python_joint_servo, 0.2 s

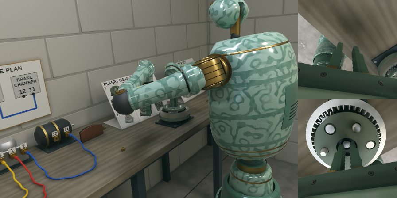R joints 83 28 -83 96 -140 112 55, 492 -108 97, -1 -1 -100, -41 -91 1, 12. L joints 77 43 -67 118 126 -130 -28, 430 180 157, 1 -1 -100, 57 -82 1, 22. Torso joints 303. Base. Camera -351 1011 557, 65 -70 -28, -75 -66 -9
right.servo_j([1.448, 0.481, -1.447, 1.668, -2.446, 1.950, 0.957])
right.gripper.move(0.012)
left.servo_j([1.336, 0.756, -1.166, 2.061, 2.197, -2.267, -0.493])
left.gripper.move(0.022)
torso.move(0.303)
base.move(0.000, 0.000, 0.000)

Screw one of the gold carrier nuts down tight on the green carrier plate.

right.servo_j([1.461, 0.483, -1.446, 1.673, -2.439, 1.962, 0.954])
